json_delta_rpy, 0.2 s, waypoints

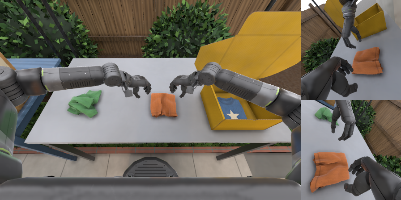R 481 -149 105, -2 -2 -100, 68 74 -2, 37, tips 15 21 125, 21 73 125, 4 73 125, -13 73 122, -28 75 110. L 465 40 118, 3 -8 -100, -53 85 -8, 37, tips 15 -21 124, 21 -73 125, 4 -73 125, -13 -73 121, -28 -75 109. Base. Head 0 54. Camera 73 0 631, 57 0 -82, 0 -100 0

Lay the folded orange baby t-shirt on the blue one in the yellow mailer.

{"right": {"position": {"x": -20.0, "y": -15.0, "z": 0.0}, "rotation": {"roll": 0.3, "pitch": 0.3, "yaw": 0.8}, "thumb": {"thumb_x": 0.0, "thumb_y": -0.5, "thumb_z": -0.4}, "index": {"index_x": -0.7, "index_y": -0.3, "index_z": 0.3}, "middle": {"middle_x": 0.9, "middle_y": 0.9, "middle_z": -0.4}, "ring": {"ring_x": 0.2, "ring_y": -0.8, "ring_z": 0.0}, "little": {"little_x": 0.0, "little_y": 0.2, "little_z": 0.0}}, "left": {"position": {"x": -10.0, "y": -6.0, "z": -6.0}, "rotation": {"roll": 2.9, "pitch": 1.1, "yaw": 2.0}, "thumb": {"thumb_x": 0.1, "thumb_y": -0.7, "thumb_z": 0.0}, "middle": {"middle_x": 0.0, "middle_y": -0.1, "middle_z": 0.0}, "ring": {"ring_x": 0.0, "ring_y": 0.9, "ring_z": -0.1}, "little": {"little_x": 0.2, "little_y": 1.4, "little_z": 0.0}}, "base": {"forward": -0.5, "left": 0.0, "turn_left": 0.0}, "head": {"pan": 0.0, "tilt": -0.1}}
